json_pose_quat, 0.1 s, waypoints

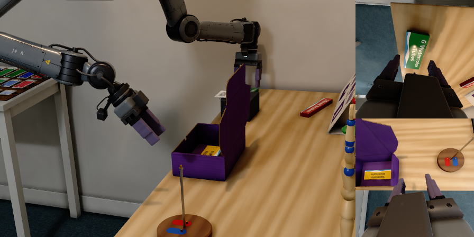R 245 -263 175, 63 9 -77, 15 -99 0, 56. L 273 598 56, -2 -17 -98, 99 -13 0, 77. Base. Camera 809 -1534 730, -34 87 -35, 94 35 -5
{"right": {"position": [0.245, -0.263, 0.175], "rotation": [0.025, -0.938, -0.068, -0.339], "gripper": 0.056}, "left": {"position": [0.273, 0.598, 0.056], "rotation": [0.058, 0.750, 0.655, -0.065], "gripper": 0.077}, "base": [0.000, 0.000, 0.000]}

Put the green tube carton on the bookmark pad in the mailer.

{"right": {"position": [0.245, -0.262, 0.175], "rotation": [0.024, -0.938, -0.063, -0.340]}, "left": {"position": [0.271, 0.601, 0.029], "rotation": [0.058, 0.750, 0.656, -0.065], "gripper": 0.074}}
